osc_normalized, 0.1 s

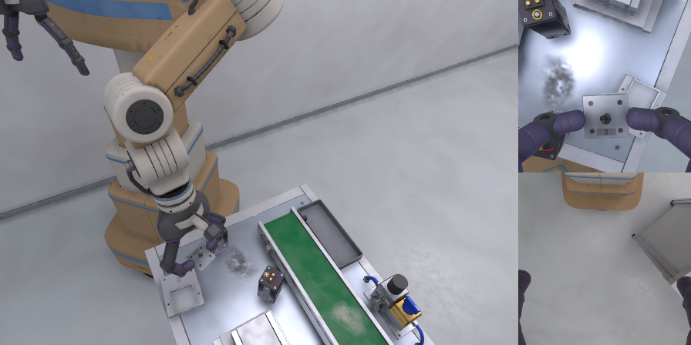R 283 24 1116, 0 0 -100, 0 100 0, 126, tips 0 -74 146, 0 74 147. L 485 406 914, 10 22 -97, 92 -40 0, 31, tips 0 25 130, 0 -23 131. Camera 720 560 1461, -64 -16 -75, -28 96 4

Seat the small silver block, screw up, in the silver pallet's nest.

[0.000, 0.000, 0.000, 0.000, 0.000, 0.000, -1.00, 0.000, 0.000, 0.000, 0.000, 0.000, 0.000, 0.043, -0.038, -0.019, -0.007, 0.001, -0.110, 0.74, 0.000, 0.000, 0.000, 0.000, -0.006, 0.000]
